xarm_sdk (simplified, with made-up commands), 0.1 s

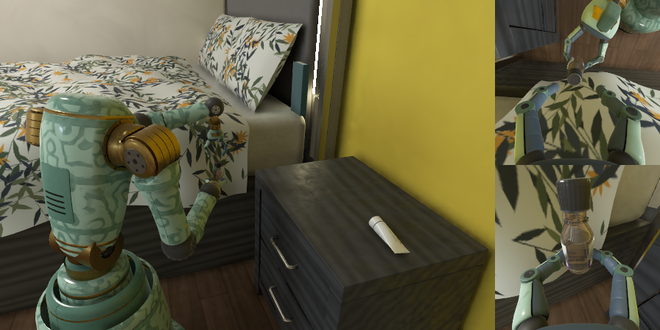R 526 -44 588, 90 39 -20, 40 -92 0, 23, tips 0 -16 96, 0 18 96. L 528 -43 686, 0 0 -100, -73 69 0, 40, tips 0 26 97, 0 -25 97. Camera -406 -654 1180, 80 42 -44, 46 -89 0
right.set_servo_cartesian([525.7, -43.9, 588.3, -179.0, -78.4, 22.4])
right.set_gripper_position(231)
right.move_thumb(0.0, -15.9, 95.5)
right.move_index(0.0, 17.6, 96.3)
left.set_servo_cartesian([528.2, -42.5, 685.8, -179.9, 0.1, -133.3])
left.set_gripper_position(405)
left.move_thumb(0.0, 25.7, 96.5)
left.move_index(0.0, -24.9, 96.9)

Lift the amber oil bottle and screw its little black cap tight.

right.set_servo_cartesian([526.8, -46.6, 589.4, -179.0, -78.4, 22.3])
right.set_gripper_position(78)
right.move_thumb(0.0, 15.2, 74.2)
right.move_index(0.0, -23.7, 61.3)
left.set_servo_cartesian([528.2, -42.4, 685.9, -179.9, 0.1, -133.2])
left.set_gripper_position(409)
left.move_thumb(0.0, 25.9, 96.8)
left.move_index(0.0, -25.2, 96.9)
